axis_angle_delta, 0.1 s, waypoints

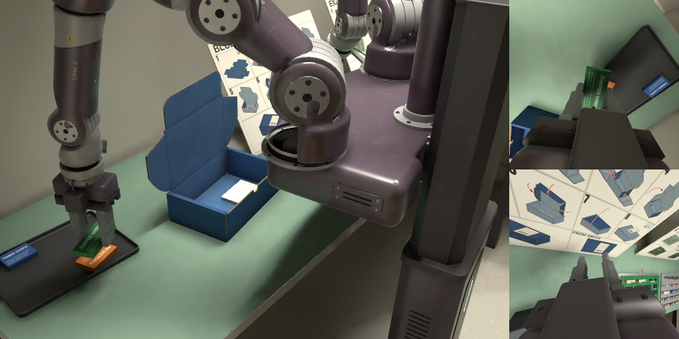R 311 -392 163, 48 -39 -79, 13 -85 51, 30. L 377 356 98, 1 1 -100, 95 32 1, 39. Base. Camera -266 844 701, 46 -72 -52, -84 -54 0

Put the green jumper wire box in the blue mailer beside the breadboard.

right position: 0.0 0.0 0.0; rotation: 0.21 -0.77 0.60 0.5
left position: -4.6 -4.0 1.2; rotation: -0.14 0.23 -0.96 2.1; gripper: 3.7
base: 0.1 0.0 0.0
